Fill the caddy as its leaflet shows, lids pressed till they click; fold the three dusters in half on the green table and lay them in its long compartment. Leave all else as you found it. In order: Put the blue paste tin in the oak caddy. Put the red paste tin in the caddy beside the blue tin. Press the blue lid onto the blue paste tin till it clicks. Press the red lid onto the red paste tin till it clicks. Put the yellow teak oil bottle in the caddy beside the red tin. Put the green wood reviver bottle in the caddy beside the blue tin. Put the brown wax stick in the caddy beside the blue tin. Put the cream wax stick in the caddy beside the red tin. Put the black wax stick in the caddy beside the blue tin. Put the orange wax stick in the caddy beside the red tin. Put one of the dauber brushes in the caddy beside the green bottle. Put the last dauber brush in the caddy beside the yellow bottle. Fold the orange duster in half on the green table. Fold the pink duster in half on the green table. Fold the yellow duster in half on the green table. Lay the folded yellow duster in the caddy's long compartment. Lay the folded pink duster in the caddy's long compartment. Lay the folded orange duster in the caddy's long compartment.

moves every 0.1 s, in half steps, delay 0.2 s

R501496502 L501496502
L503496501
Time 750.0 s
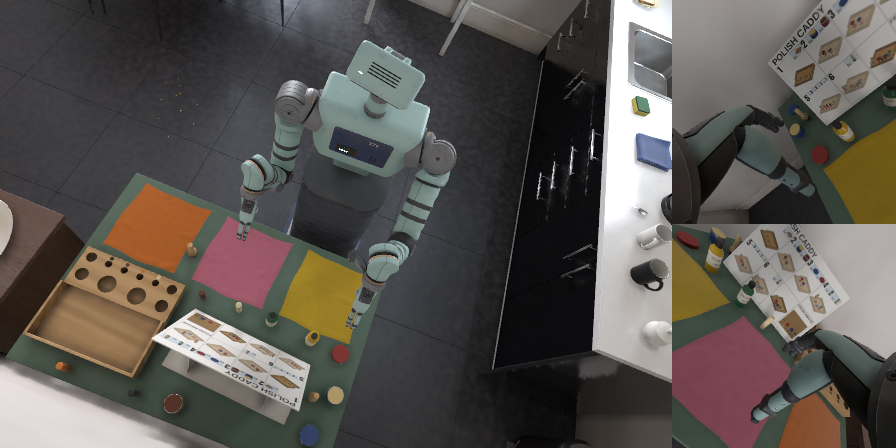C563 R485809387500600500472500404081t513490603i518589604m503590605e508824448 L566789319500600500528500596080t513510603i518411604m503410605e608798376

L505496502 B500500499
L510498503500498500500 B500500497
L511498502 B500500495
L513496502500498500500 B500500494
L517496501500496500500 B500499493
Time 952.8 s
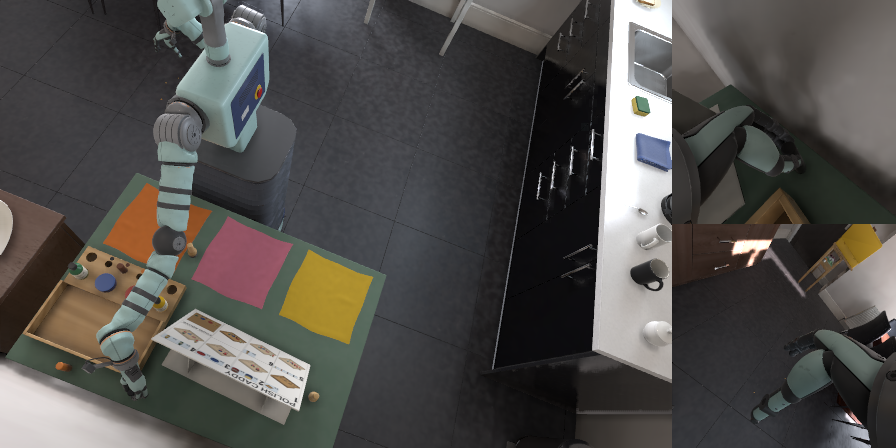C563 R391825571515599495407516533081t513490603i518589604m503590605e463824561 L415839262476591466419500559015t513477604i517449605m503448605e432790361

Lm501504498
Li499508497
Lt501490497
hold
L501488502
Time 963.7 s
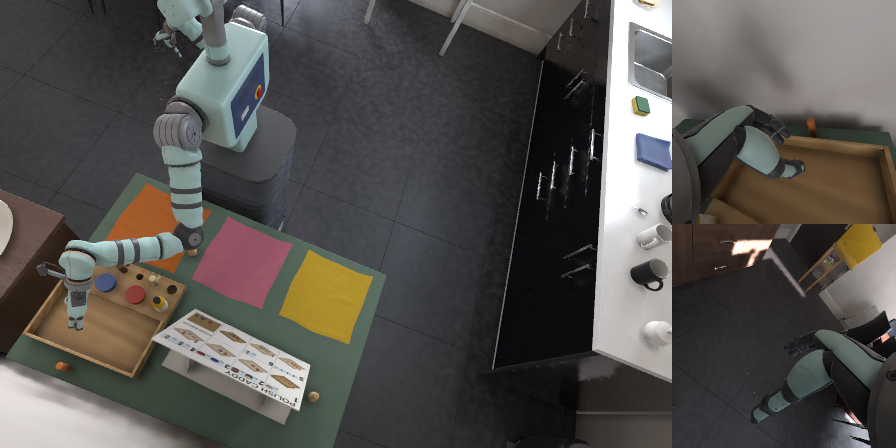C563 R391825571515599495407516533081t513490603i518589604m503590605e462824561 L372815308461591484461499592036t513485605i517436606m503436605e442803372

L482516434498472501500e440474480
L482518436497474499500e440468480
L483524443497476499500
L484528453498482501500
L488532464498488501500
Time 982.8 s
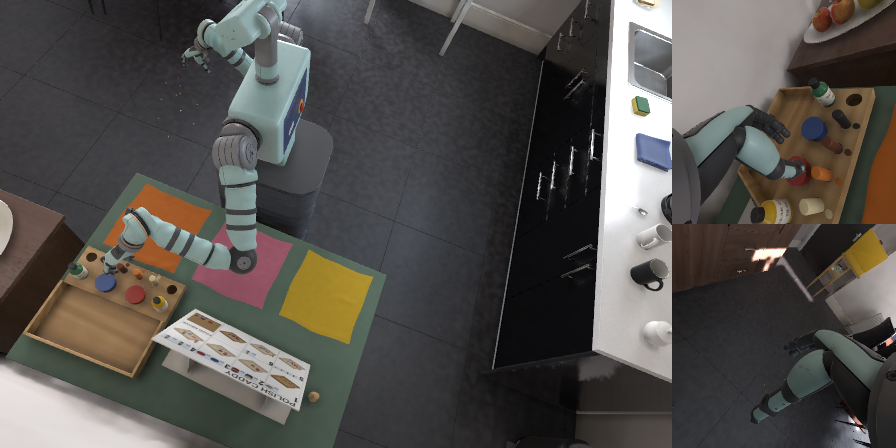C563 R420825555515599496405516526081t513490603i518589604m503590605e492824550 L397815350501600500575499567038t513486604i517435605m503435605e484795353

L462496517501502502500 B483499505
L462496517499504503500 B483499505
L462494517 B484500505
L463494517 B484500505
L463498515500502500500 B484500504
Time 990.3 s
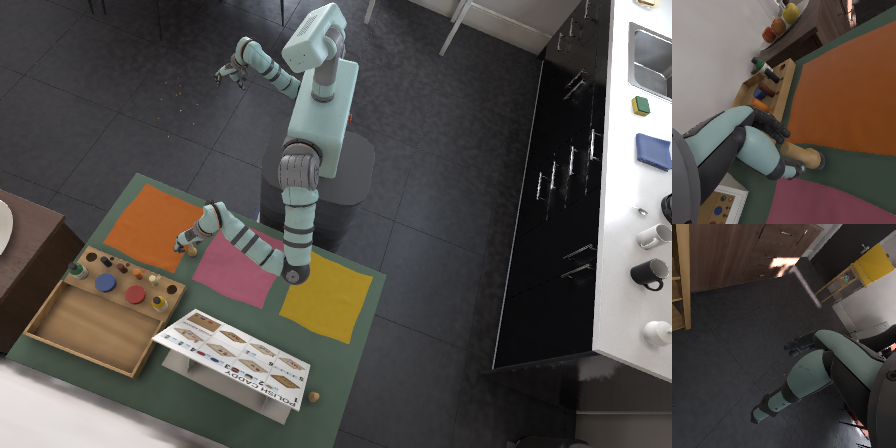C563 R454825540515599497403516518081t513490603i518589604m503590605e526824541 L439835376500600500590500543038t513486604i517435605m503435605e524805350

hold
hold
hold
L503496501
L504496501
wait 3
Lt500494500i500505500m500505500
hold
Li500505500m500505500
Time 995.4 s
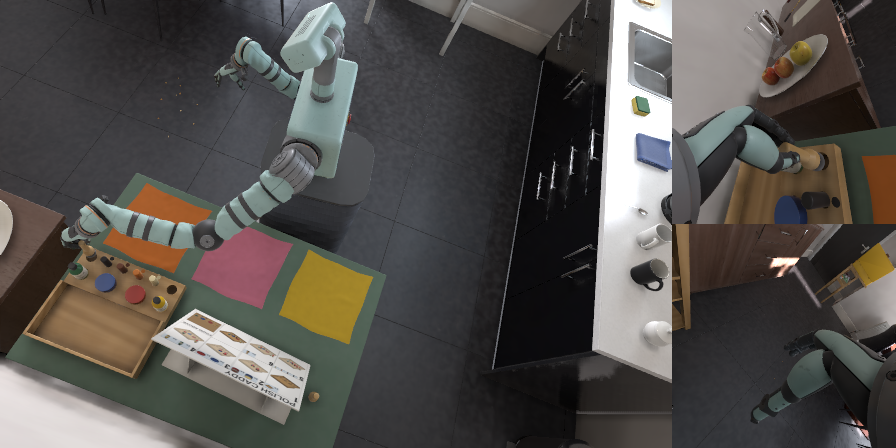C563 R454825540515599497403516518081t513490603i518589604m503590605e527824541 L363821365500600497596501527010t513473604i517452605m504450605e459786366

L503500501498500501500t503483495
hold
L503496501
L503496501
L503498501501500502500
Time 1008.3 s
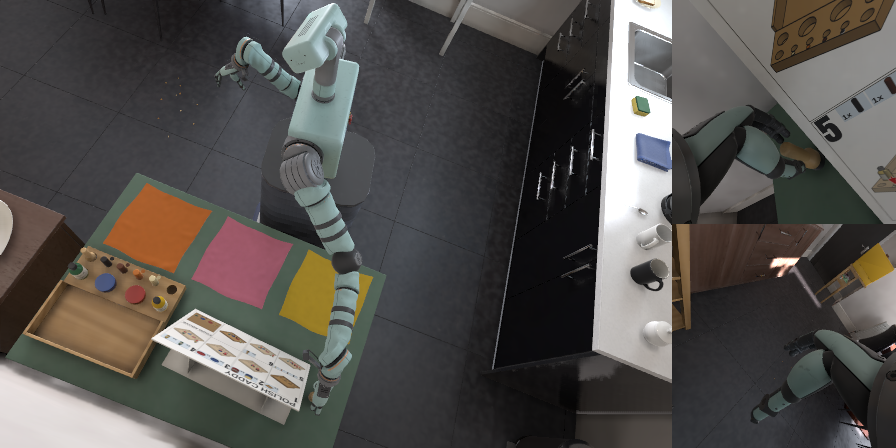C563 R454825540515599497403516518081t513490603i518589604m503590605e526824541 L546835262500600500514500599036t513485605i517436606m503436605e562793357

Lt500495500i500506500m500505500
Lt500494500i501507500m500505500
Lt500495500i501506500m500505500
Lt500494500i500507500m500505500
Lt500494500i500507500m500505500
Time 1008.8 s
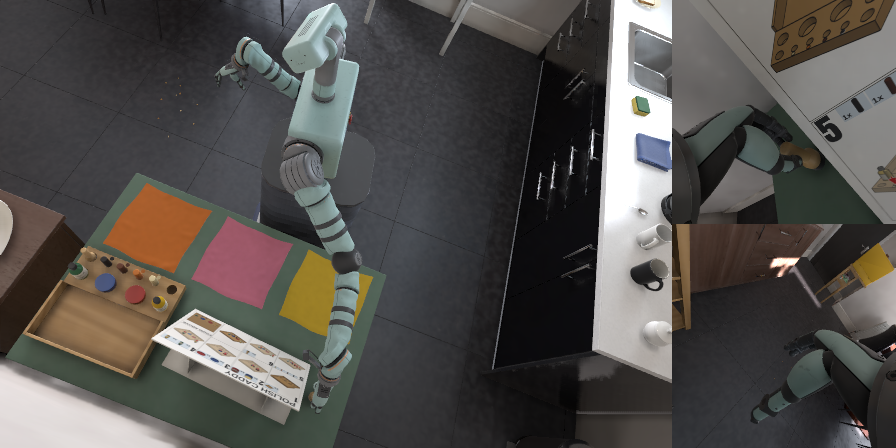C563 R454825540515599497403516518081t513490603i518589604m503590605e526824541 L546835262500600500514500599021t513477605i517445606m503443605e562793357

Lt500499500i500502500m500505500
Lt500499499i500501499m500506500
Lt500494498i499506498m500501499
Lt501486496i499510497m500501498
Lt501481495i499512497m500502498
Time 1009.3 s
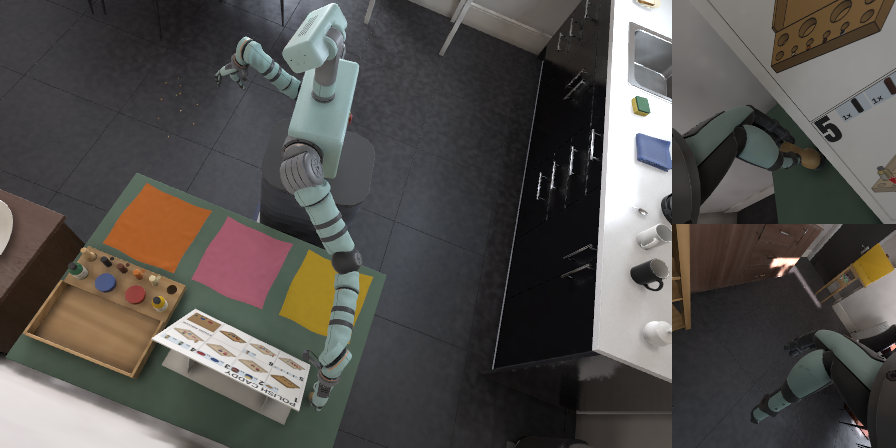C563 R454825540515599497403516518081t513490603i518589604m503590605e526824541 L546835262500600500514500599013t513475605i518450606m503450606e562793357

Lt502483495m500504498
Li499511496
Lm501505498
hold
hold
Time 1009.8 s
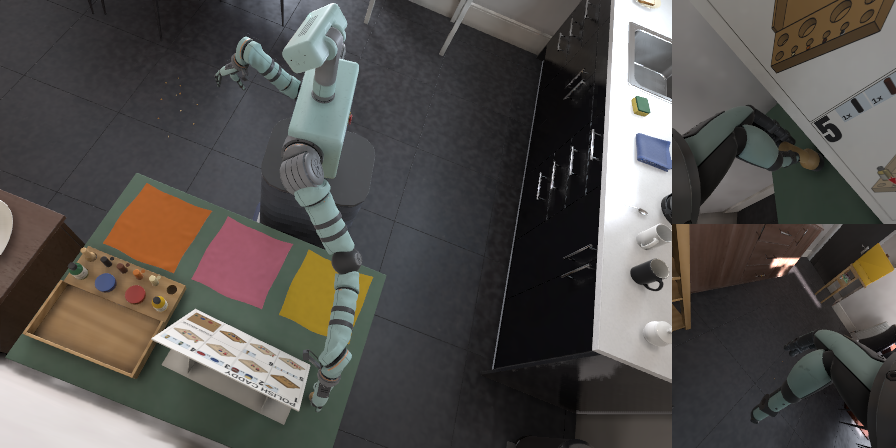C563 R454825540515599497403516518081t513490603i518589604m503590605e526824541 L546835262500600500514500599010t512472605i518451606m503449605e562793357

L500484500
L501468504
L506448519
L512434536500502500500
L522446558500504500500t503483494i499512495m500506498
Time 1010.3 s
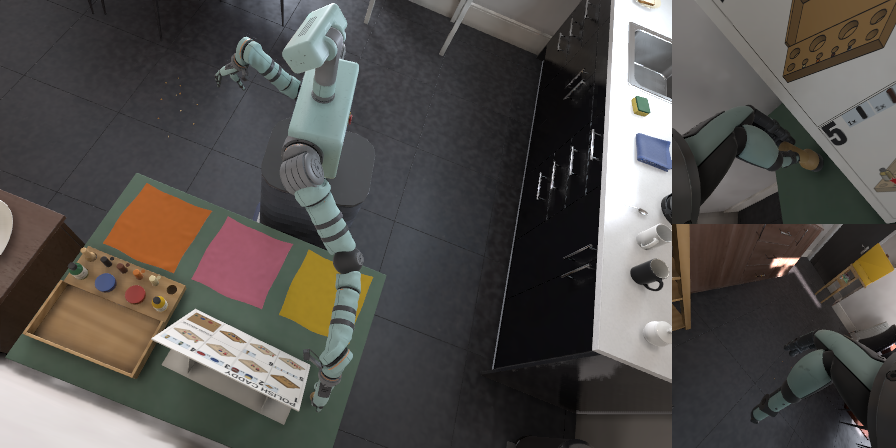C563 R454825540515599497403516518081t513490603i518589604m503590605e526824541 L547831262500600500514500599010t512472605i518451606m504449605e563792357

L528464577500504500500t503481493i499514494m500507497e547506562
L528476583501506502500t503480492e542512572
L523482585501506502500
L506482587500510500500t503480493
L487484587502518499500
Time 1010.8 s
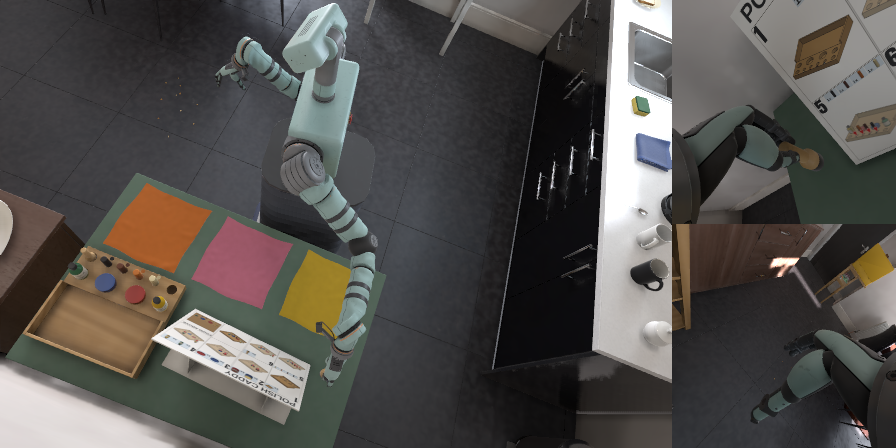C563 R454825540515599497403516518081t513490603i518589604m503590605e526824541 L552821278500600499517501598009t512472605i518452606m503449605e574792370

L465488582503524501500
L449490574503526501500e510504543
L440490567503526501500e505506532
L435492562503526501500e502506525
L428492556503526501500e498506513
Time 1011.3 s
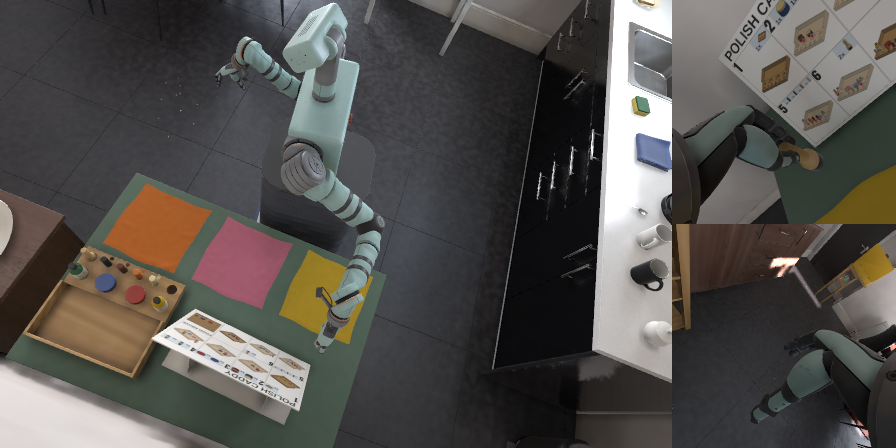C563 R454825540515599497403516518081t513490603i518589604m503590605e526824541 L545817302500600499536501593009t512472605i518452606m503449605e581793388

L422494550503526501500
L420494544503526501500
L416496539501526502500
L414496533501526502500e482514472
L413496530501526502500e477516463
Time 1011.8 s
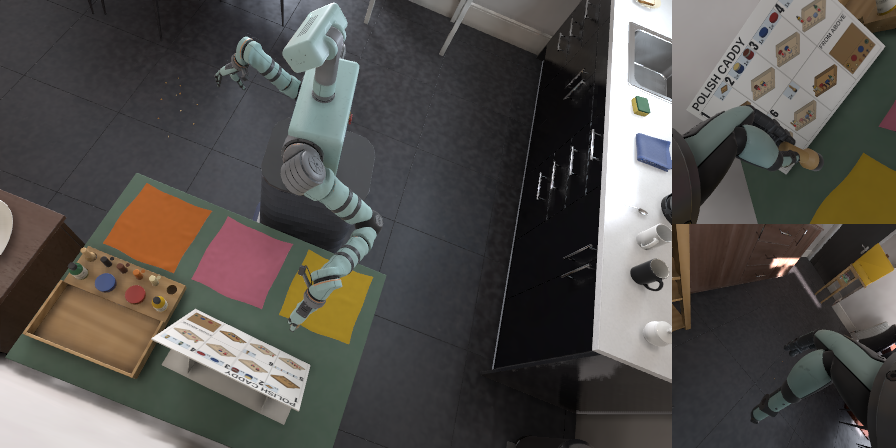C563 R454825540515599497403516518081t513490603i518589604m503590605e526824541 L525816316500600499557500582009t512472605i518452606m503449605e580795390

L413496530500524500500e476512460
L414496532500524500500e472512457
L415494531501524502500e467512454
L417494530501524502500e465512453
L417494528500524500500e459510448
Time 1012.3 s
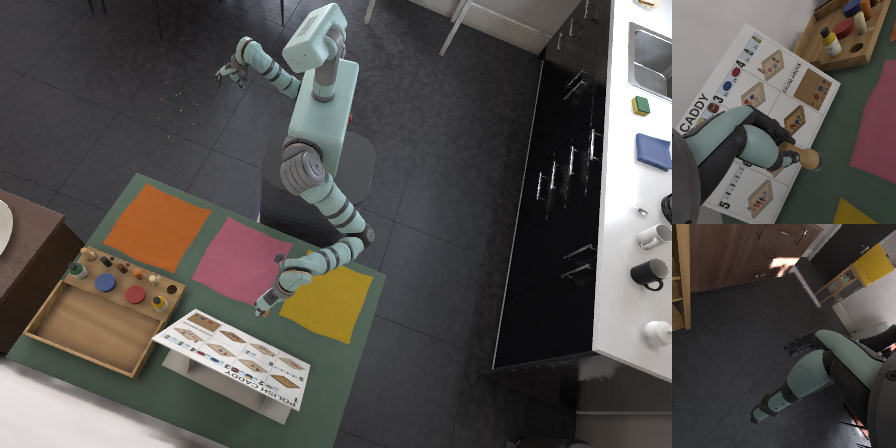C563 R454825540515599497403516518081t513490603i518589604m503590605e526824541 L501816324500600499575500566009t512472605i518452606m503449605e574798380

L415496529500524500500e452510447
L415496529503524501500e448510448
L415496529501524502500e443508450
L417494528500524500500e438508454
L416494527501524502500
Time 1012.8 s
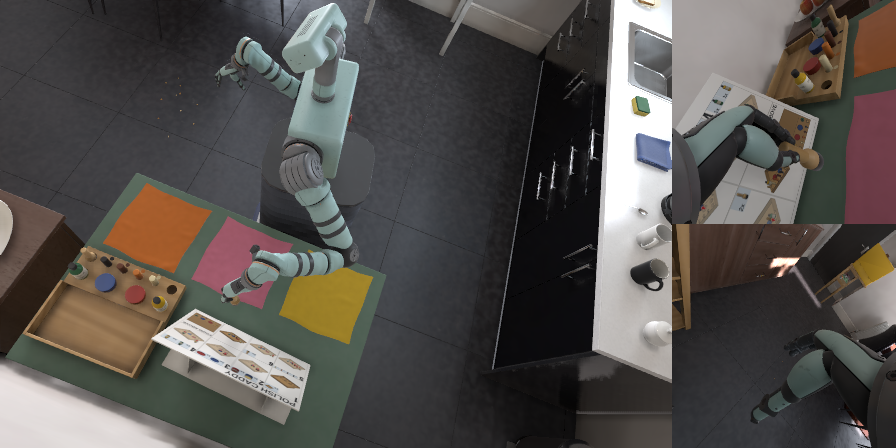C563 R454825540515599497403516518081t513490603i518589604m503590605e526824541 L479815331500600500587500549009t512472605i518452606m503449605e562801366

L415496523501522504500
L415496523501520504500
L414496521501518502500e420508470
L413496519503518503500e418508477
L415498518503518503500e421506485
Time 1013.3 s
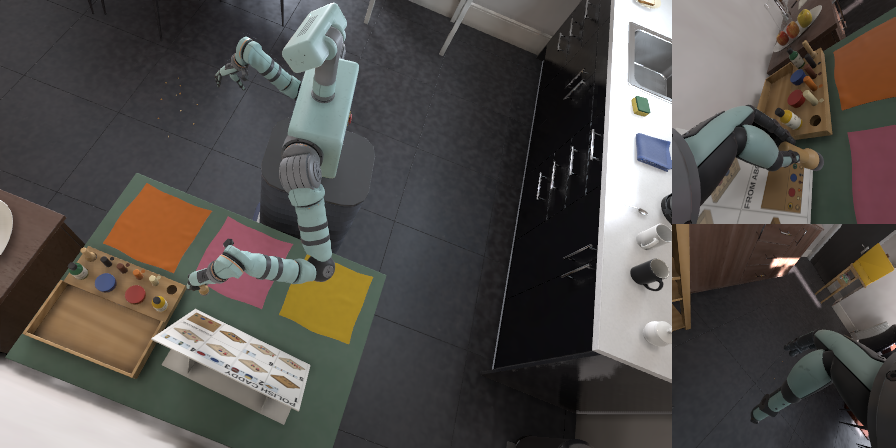C563 R454825540515599497403516518081t513490603i518589604m503590605e526824541 L453815338499600500596501528009t512472605i518452606m503449605e543803353

L419504515501518504500
L433520508501512504500
L452534502
L472530499499502503500
L489520499
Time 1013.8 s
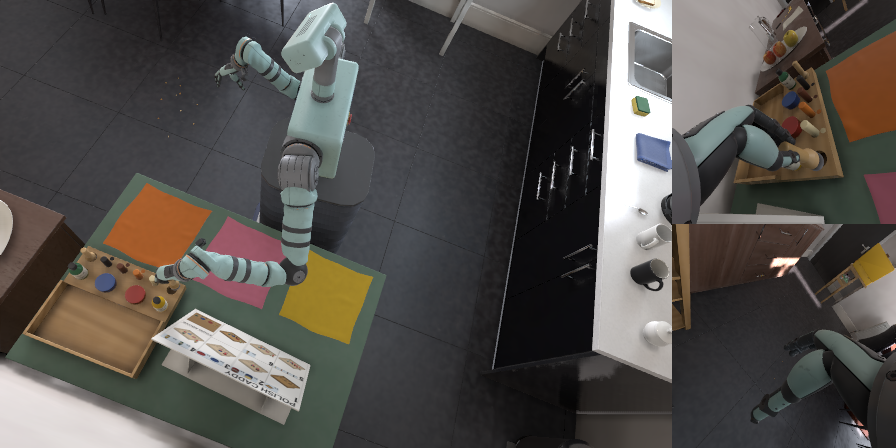C563 R454825540515599497403516518081t513490603i518589604m503590605e526824541 L431819342498600503599501514009t512472605i518452606m503449605e522804349

L499510498
L502500499
hold
hold
hold
hold
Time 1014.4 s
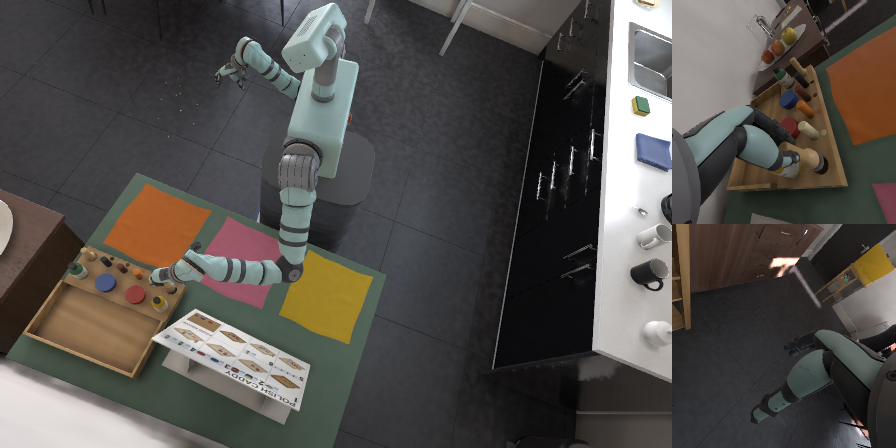C563 R454825540515599497403516518081t513490603i518589604m503590605e526824541 L428823341498600502599502513009t512472605i518452606m503449605e519807352

L504496501
L506496500
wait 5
L501500504499500498500
L501504504497500497500
L501506504t504480493m501507497
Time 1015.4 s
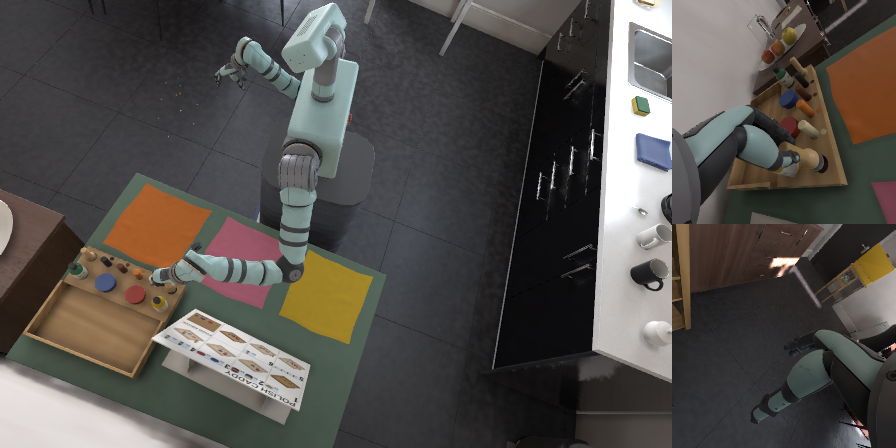C563 R454825540515599497403516518081t513490603i518589604m503590605e526824541 L428823341497600502599502513009t512472605i518452606m503449605e520807352

L501506504497500499500
L503506501
L503506501
L503506501e499510511
L503506501
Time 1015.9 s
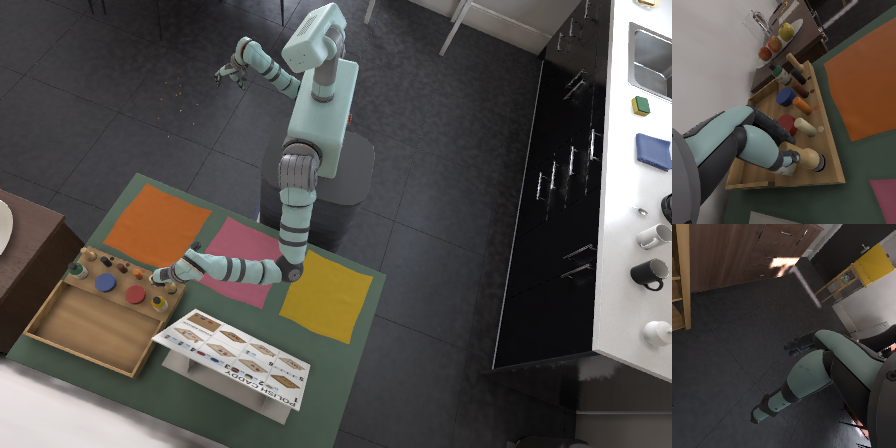C563 R454825540515599497403516518081t513490603i518589604m503590605e526824541 L428826341499600500599501513009t513472605i518452606m504449605e519807352

L503506501
L503506501
L503506501
L501506502
L501506502
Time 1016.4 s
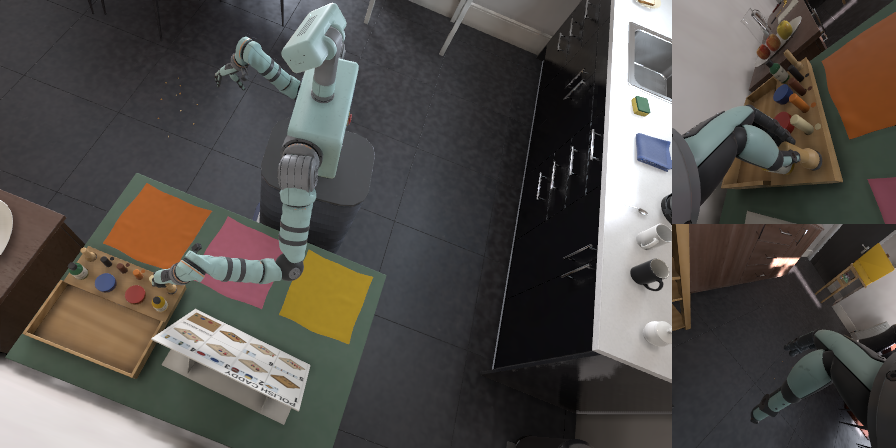C563 R454825540515599497403516518081t513490603i518589604m503590605e526824541 L428829341500600500599500513009t513472605i518452606m504449605e520809354

L503506501
hold
L503500501
hold
hold
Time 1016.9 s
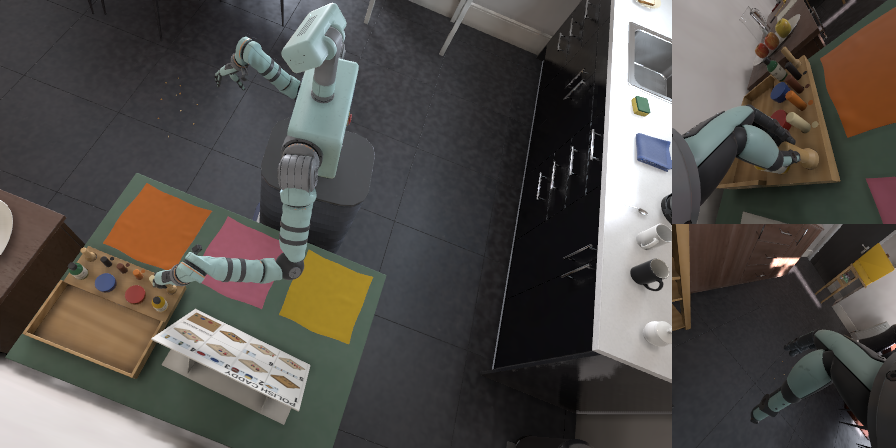C563 R454825540515599497403516518081t513490603i518589604m503590605e526824541 L428831341500600500599500513009t513472605i518452606m504449605e520810355

L503496501
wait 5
Lt501489497i499507498m500504499
Lt499500500i500501500m500501500
Lt500501500i500499500m500499500
Lt500501500i500499500m500498500
Lt500501500i500498500m500497500
Lt501502500i500497500m500497500
Lt501508499i500489499m500492500
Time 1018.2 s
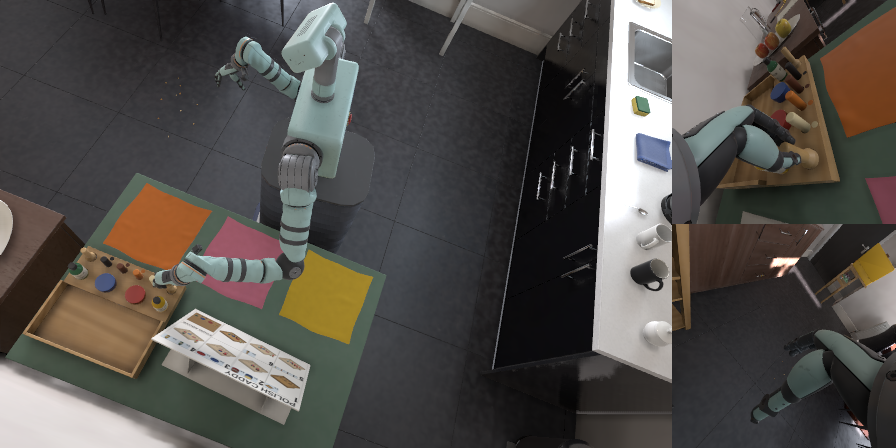C563 R454825540515599497403516518081t513490603i518589604m503590605e526824541 L428831341499600500599500513013t512475605i518450606m504447605e520810355

Lt500507499i500491499
Lt500504499m500496500
hold
hold
Li499500500
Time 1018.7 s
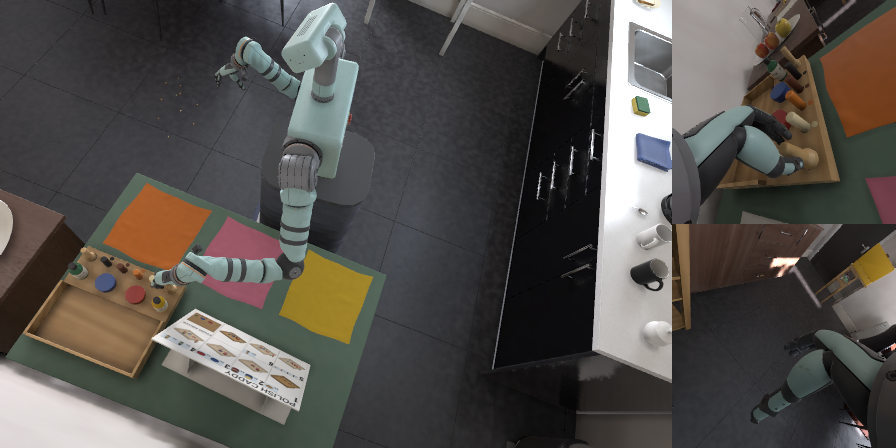C563 R454825540515599497403516518081t513490603i518589604m503590605e526824541 L428832341500600500599500513028t513481604i518440605m503440605e520810356

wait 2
L503482501t500506500i500495500m500495500
L503466501t500507500i500494500m500494500
L503440501
L501416504i500497500m500497500
L497410516
L494414532500502500500e472462467
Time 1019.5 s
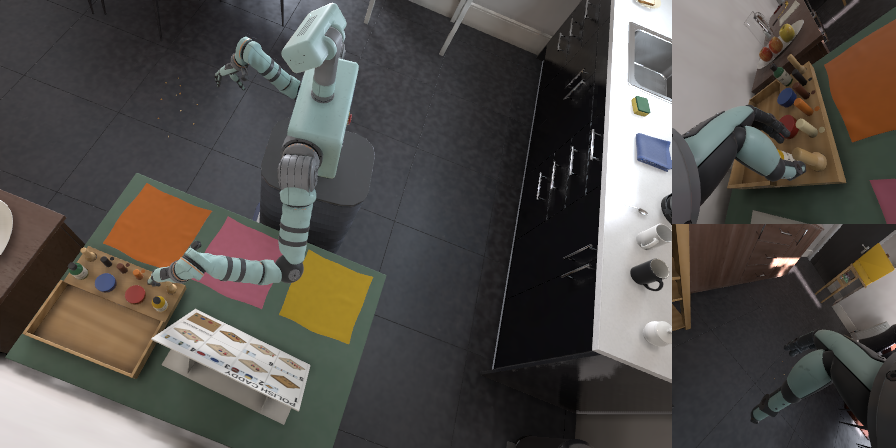C563 R454825540515599497403516518081t513490603i518589604m503590605e526824541 L429824341499600500599501513039t513487604i517435605m503435606e519807352

L486432553500504500500
L483450573500506500500
L480462583500508500500
L478468586e451482493
L479472587503506501500e445484500
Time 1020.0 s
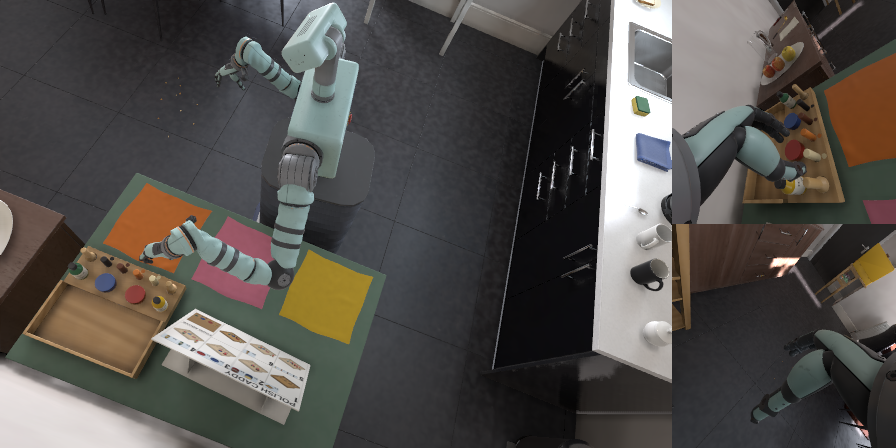C563 R454825540515599497403516518081t513490603i518589604m503590605e527824541 L425804355499600499599501510042t513488604i517433605m503433606e511797344

L479472587503508501500e441478499
L479472587500508500500e435474501
L479472587500508500500e430472507
L477470588502508499500e429472514
L477470588503508501500e427474521
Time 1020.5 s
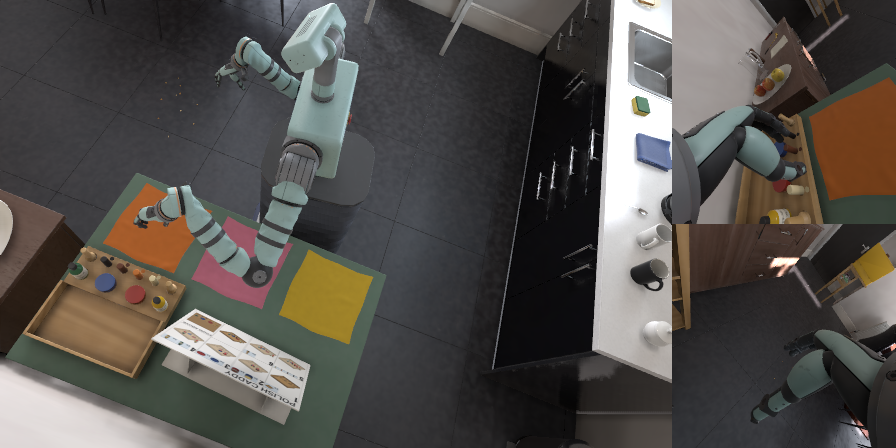C563 R454825540516599498403516518081t513490603i518589604m503590605e526824541 L418797379499600499600501504042t513488604i517433605m503433606e495791342

L479470587503508501500e425476528
L479472587502506499500e423478535
L477472588502506499500e424478543
L477472588503508501500e430482549
L479472587503508501500e433484557
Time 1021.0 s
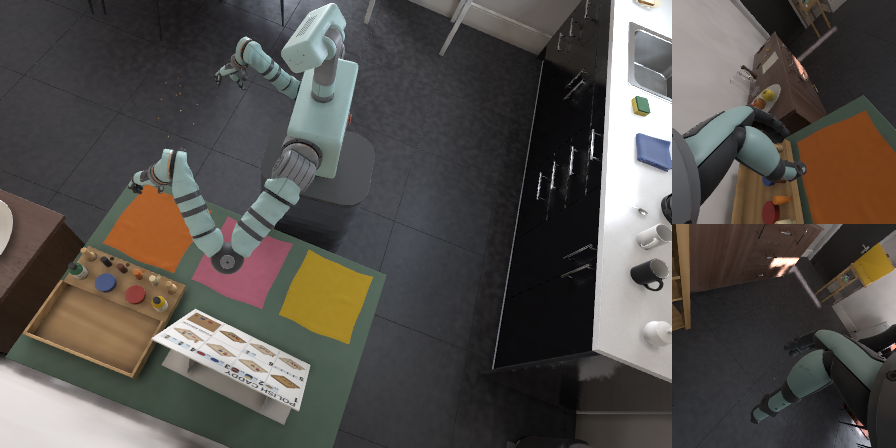C563 R454825540515599497403516518081t513490603i518589604m503590605e526824541 L411790403500600499600500498042t513488604i517433605m503433606e475783348

L480470589503508501500e435484562
L480470589500508500500e438482567
L479472587500508500500e444482570
L479472587503506501500e451484572
L479472587503506501500e456484574
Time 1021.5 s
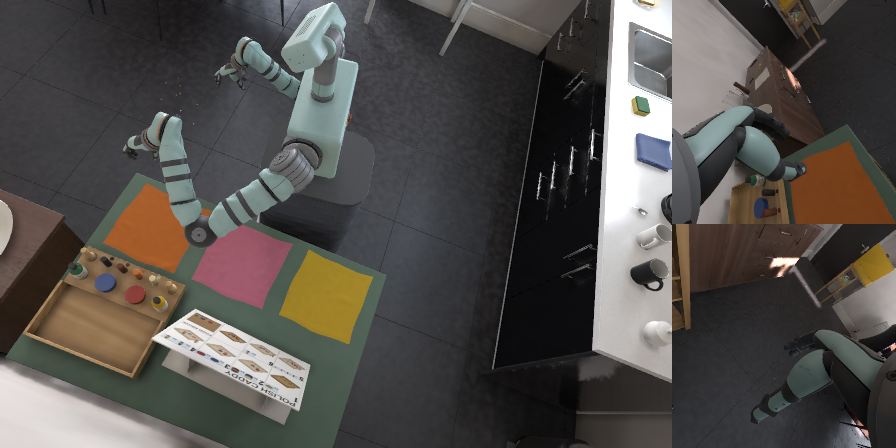C563 R454825540515599497403516518081t513490603i518589604m503590605e527824541 L404783427500600499600500491042t513488604i517433605m503433606e456777364

L479470587501508502500e461482579
L478472586501508502500e466484579
L482476578503506501500e474484572
L485480567503506501500e481486563
L490484546e490490546
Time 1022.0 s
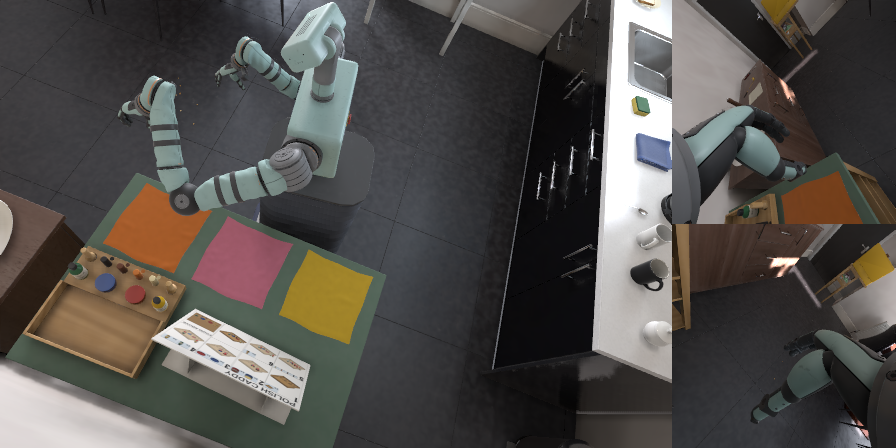C563 R454825540516599497403516518081t513490603i518589604m503590605e527824541 L398776450500600499599500485042t513488604i517433605m503433606e443771385

L496490525e495496527
L499494511e496500514
L501496502500502500500e500502506
L502496499
hold
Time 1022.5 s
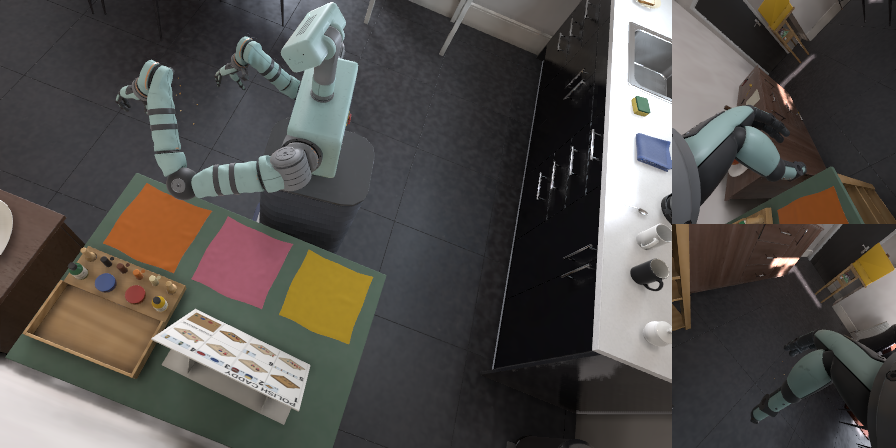C563 R454825540515599497403516518081t513490603i518589604m503590605e527824541 L395774460500600500599500483042t513488604i517433605m503433606e440768395

hold
hold
L501498497
hold
hold
hold
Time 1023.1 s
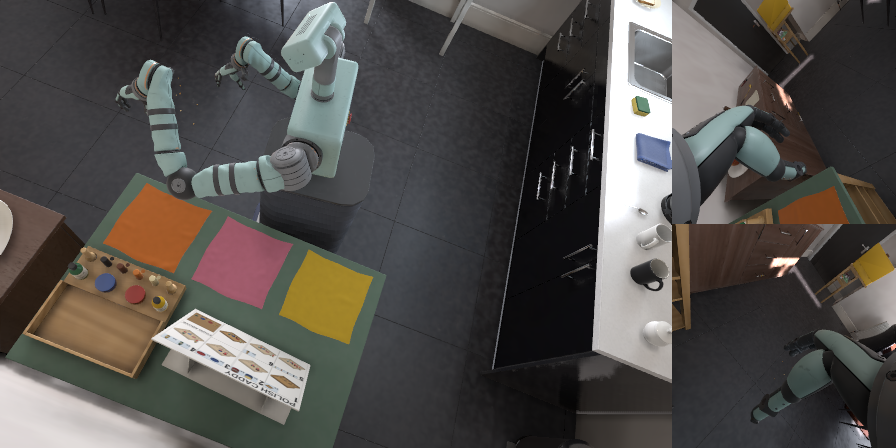C563 R454825540515599497403516518081t513490603i518589604m503590605e527824541 L395774459500600499598500482042t513488604i517433605m503433606e440768396

R499496498
R485488488499498503500e479496507
R459474474498492505500e455488517
R435460457496488508500e431476526
R417444442495488510500e409462535
R407430432495486510500e392444541
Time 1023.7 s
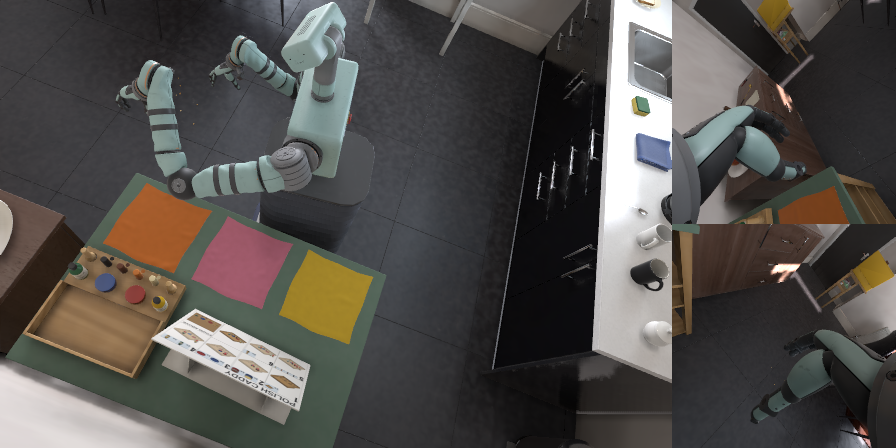C563 R447822536513599497402514514081t513490603i518589604m503590605e522822542 L395774459500600499598500482042t513488604i517433605m503433606e440768396

R406418429497488510500e383424540
R410408434499492509500e382404538
R419402443503498508500e389390534
R429400454504504507500e402380527
R438402468504510507500e420378519
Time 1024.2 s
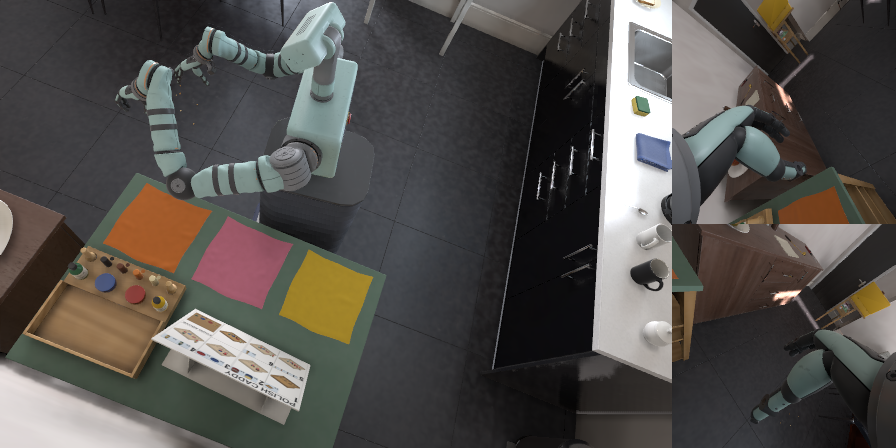C563 R421801518507600497400507504081t513490603i518589604m503590605e492805552 L395774459500600499598500482042t513488604i517433605m503433606e440768396

R449408481503514508500e441388514 L504496499
R461418492500514506500e459402510
R474434498500512506500e473426507
R485454501500510506500e484454503
R494478502e494480500
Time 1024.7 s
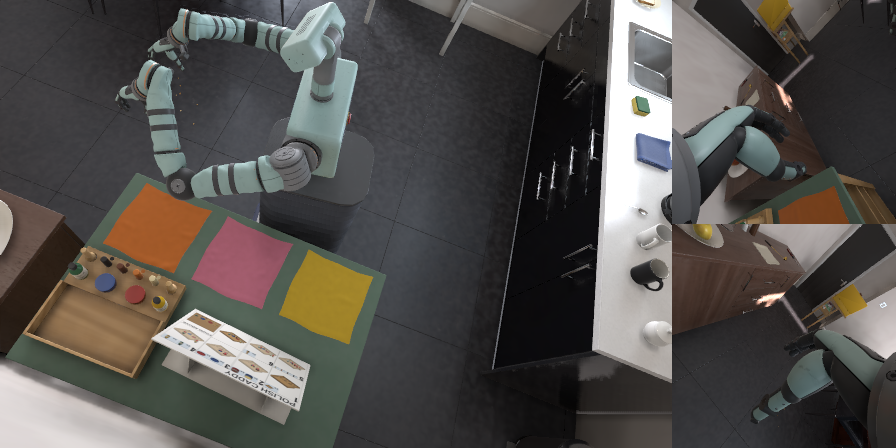C563 R406778512502600500401502515081t513490603i518589604m503590605e472773557 L395774459500600500598500482042t513488604i517433605m503433606e440768395

hold
hold
R504496499
hold
hold
hold
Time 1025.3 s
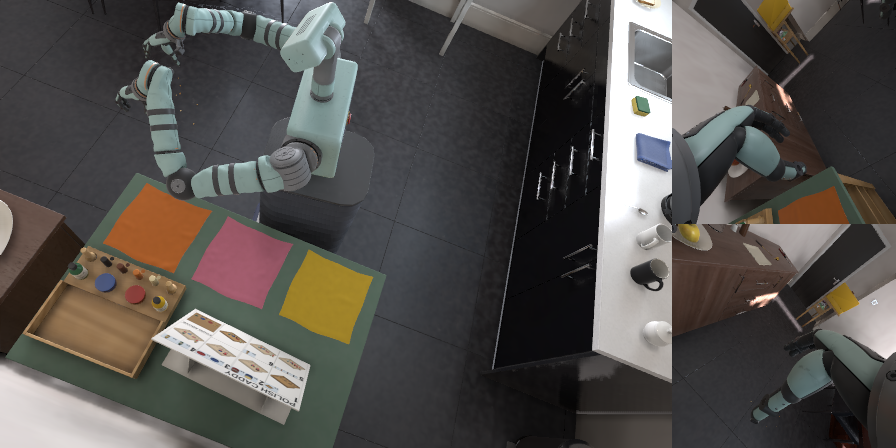C563 R404774513500600500402500518081t513490603i518589604m503590605e470766558 L395774459500600500598500482042t513488604i517433605m503433606e440768395

R506494498
hold
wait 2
B500499502
B501496507
B502492514
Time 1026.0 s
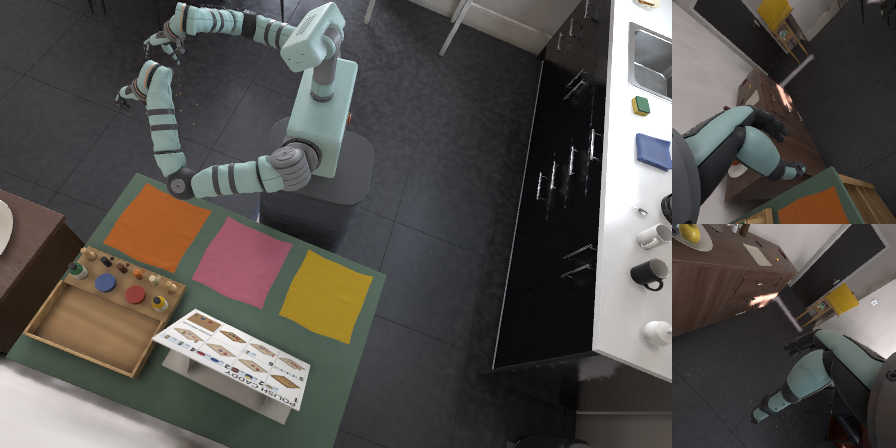C563 R405773512500600500402500518081t513490603i518589604m503590605e470766558 L395774459500600500598500482042t513488604i517433605m503433606e440768395

B503487521
B503482528
B504478536
B506475543
B507471549
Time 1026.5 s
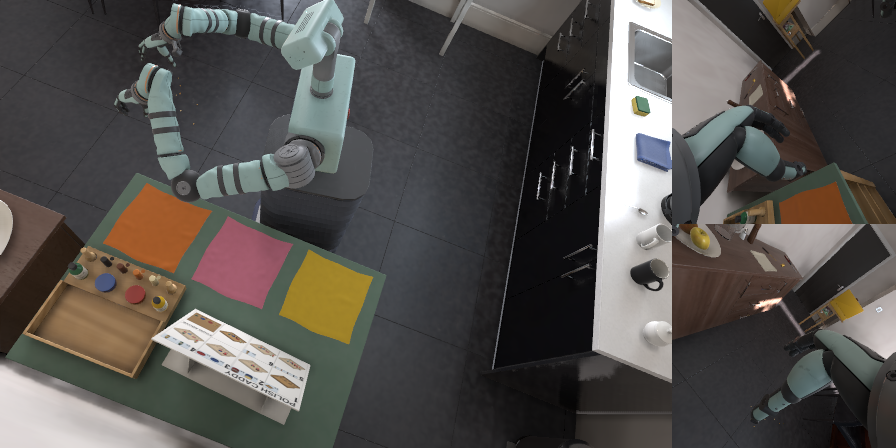C563 R401773509500600500401500511081t513490603i518589604m503590605e464766559 L395774455500600500599500489042t513488604i517433605m503433606e445768395

B508467554
B509464559
B510461564
B510459569
B511457573
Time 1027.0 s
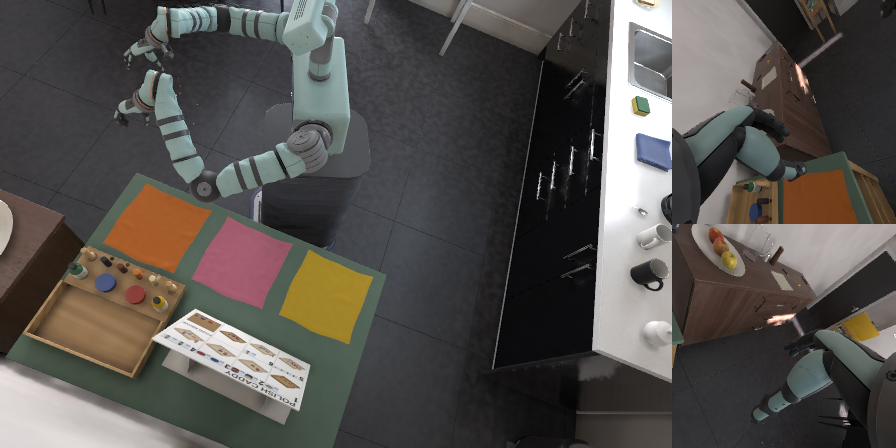C563 R393773499500600500400500492081t513490603i518589604m503590605e444766561 L397774445500600500600500508042t513488604i517433605m503433606e457768396

B512455576
B512453578
B512452580
B513451581
B513451582
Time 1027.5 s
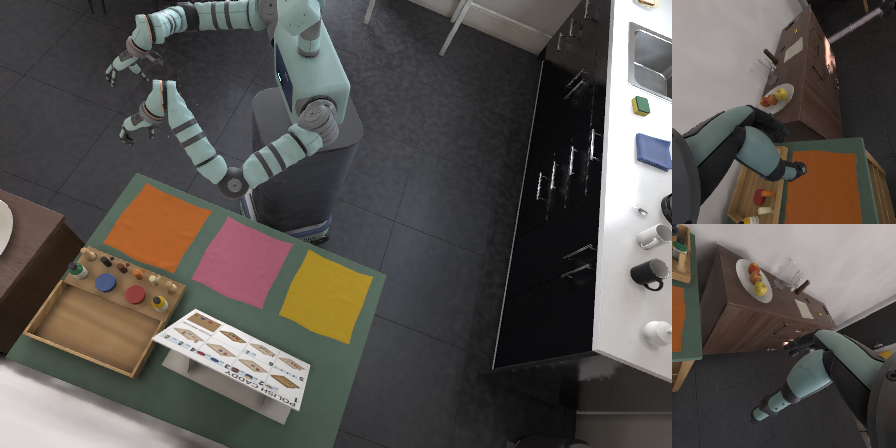C563 R385773484500600500406500467081t513490603i518589604m503590605e416766555 L403774433500600500594500533042t513488604i517433605m503433606e475768401

B513451582
B513452580
B512453579
B512455577
B512456574
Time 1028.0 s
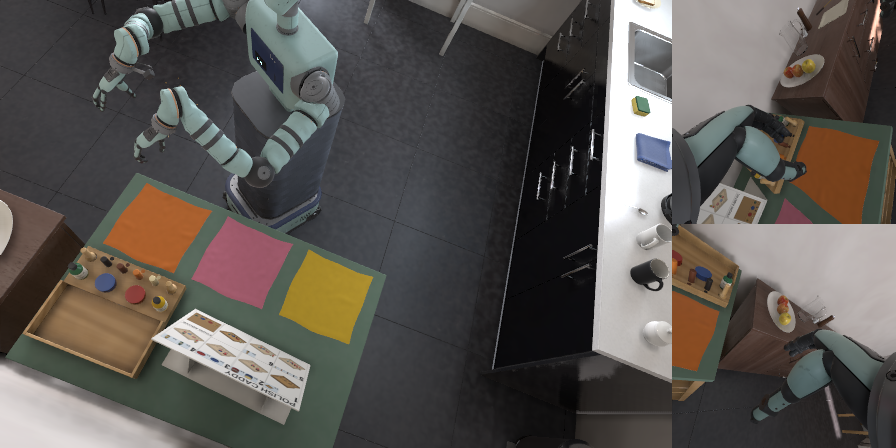C563 R380773462500600500423500437081t513490603i518589604m503590605e388766541 L414774420500600500577500563042t513488604i517433605m503433606e492768413

B511458570
B510461565
B509463561
B508466556
B507470550
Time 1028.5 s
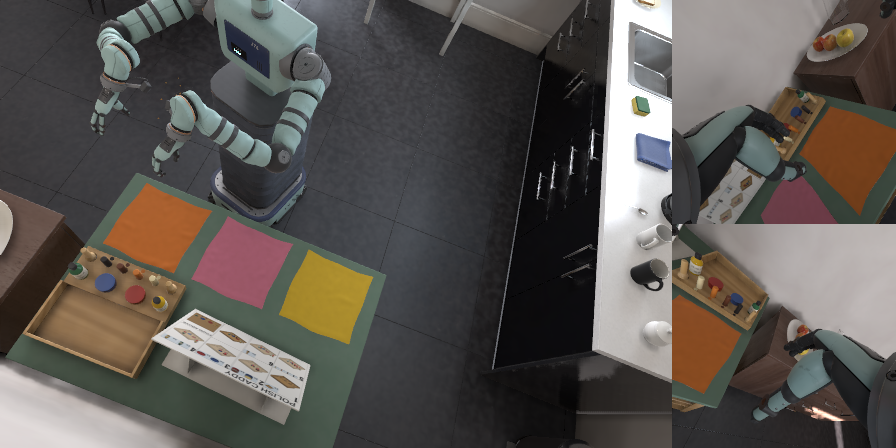C563 R382774443500600500443500418081t513490603i518589604m503590605e368766521 L427774412500600500557500582042t513488604i517433605m503433606e504768427

B506474544
B505478538
B504482530
B503486523
B502490516
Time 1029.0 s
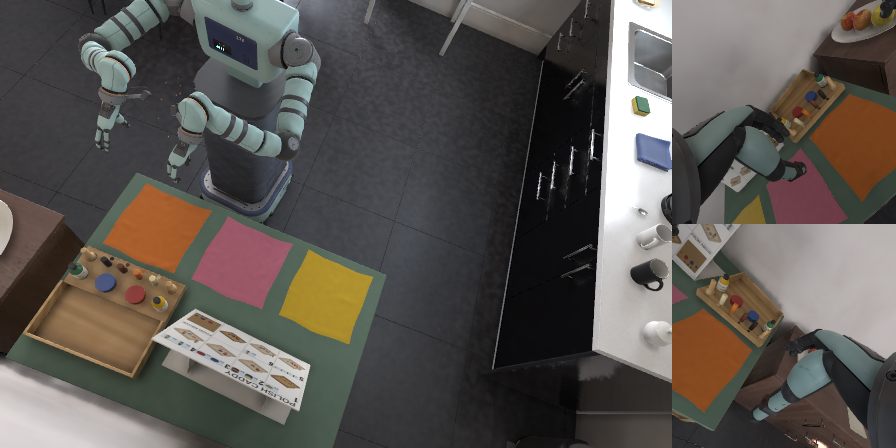C563 R387774431500600500460500408081t513490603i518589604m503590605e358766505 L436774409501600500540500592042t513488604i517433605m503433606e509768438

B501494509
hold
hold
hold
hold
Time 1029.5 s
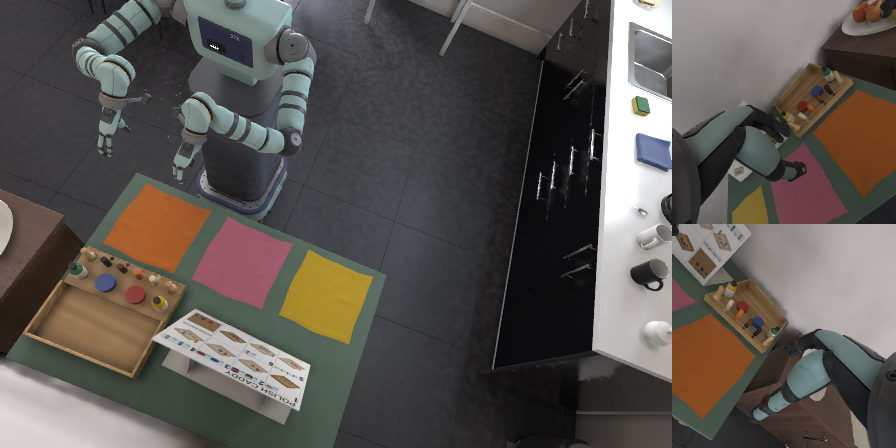C563 R388774428500600500465500406081t513490603i518589604m503590605e355766500 L439774409501600500535500594042t513488604i517433605m503433606e510768442

hold
hold
R501500502 L501500502
R501510502e490496501 L501510502e510496492
R501524502e479496501 L501524502e518496485
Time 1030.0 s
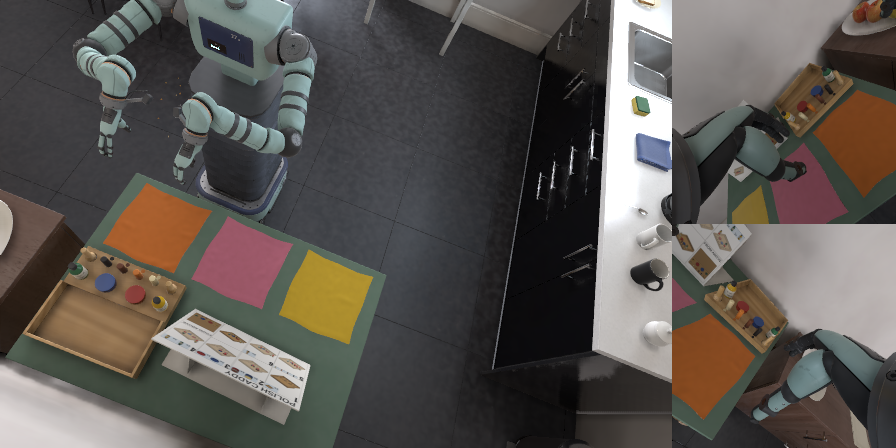C563 R389774428500600500465500406081t513490603i518589604m503590605e355766500 L439774409500600500535500594042t513488604i517433605m503433606e510768442

R501536502e478508499 L501536502e517508482
R500544500e478516497 L500544500502500499500e515516482
R500552500502500499500e480522496 L500552500e516522484
R501546502e484524495 L501546502e514522485
R501536502e485524494 L501536504e509522484
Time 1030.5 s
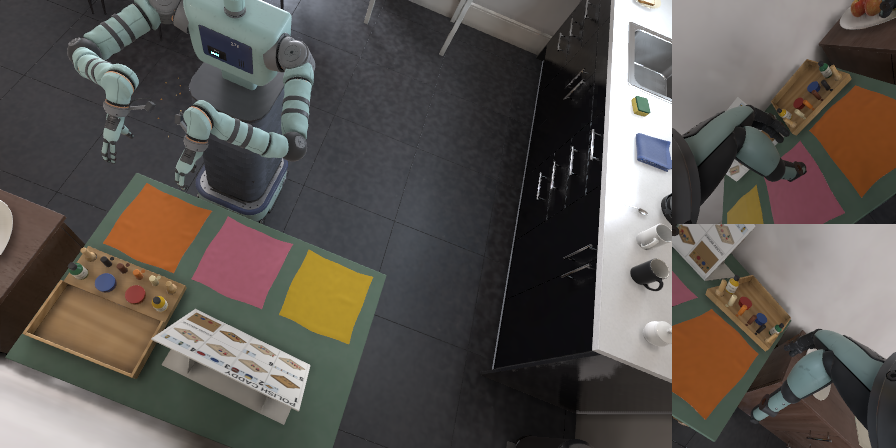C563 R389783428500600500465500406081t513490603i518589604m503590605e350768501 L439783409501600500535500594042t513488604i517433605m503433606e514769438

R501534504e485524493 L503534503e506524485
R501536504e487526492 L501536502e506526485
R501536502e487526492 L501536502e506524485
R501536502e487526492 L501534502e505524484
R501536502e486526490 L501536502e505524484
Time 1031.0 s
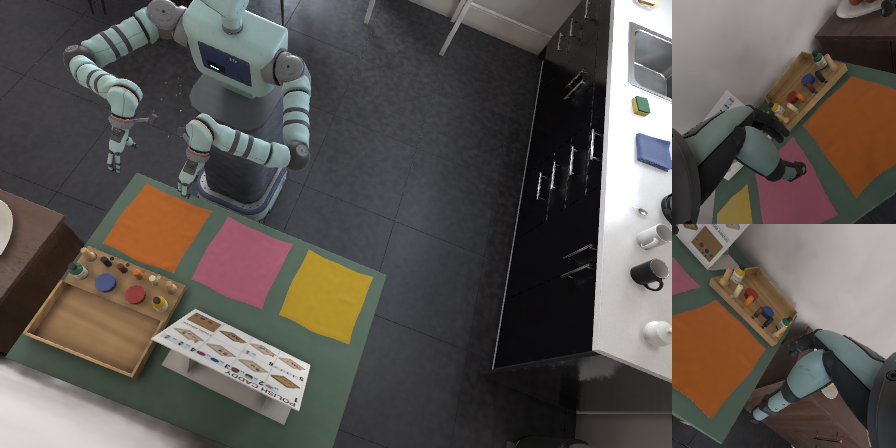C563 R389794428500600501465501406081t513490603i518589604m503590605e346774499 L439795408501600500535499594042t513488604i517433605m503433606e518776434

R501534502e486524490 L501536502e505522484
R501534504e486522490 L501534502e505520484
R501534504e487520492 L502534506e505518484
R501528504e489514491 L502528506e506512485
R503514503e489506491 L501514504e504504486
